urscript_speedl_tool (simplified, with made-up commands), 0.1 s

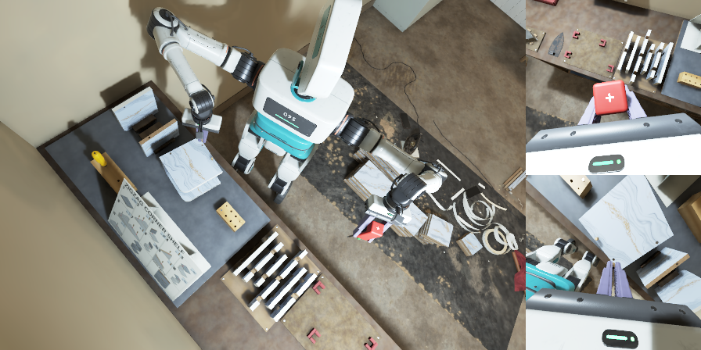R -47 1075 520, 0 100 0, -99 0 17, 6. L 517 945 141, -14 90 -41, -95 0 33, 42. Base. Camera 1317, 17 93 33, 98 -18 0

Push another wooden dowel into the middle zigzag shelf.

right: speedl(in_tool([-0.003, 0.008, 0.081, 0.00, 0.00, 0.00]), a=5)
right: rq_move(254)
left: speedl(in_tool([0.000, 0.000, 0.000, 0.00, 0.00, 0.00]), a=5)
left: rq_move(192)
set_base([0.000, 0.000, 0.00])
